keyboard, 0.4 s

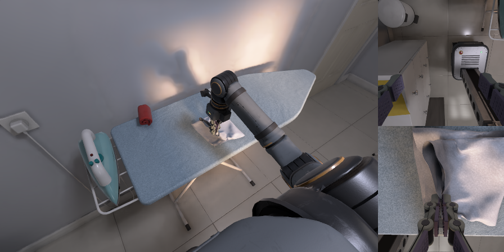R 101 576 460, -2 100 3, 85 0 52, 2. L -469 303 45, 0 100 0, 85 0 52, 106. Camera 1501, 0 77 64, 100 0 0

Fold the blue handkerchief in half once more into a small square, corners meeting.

R> w1 z3
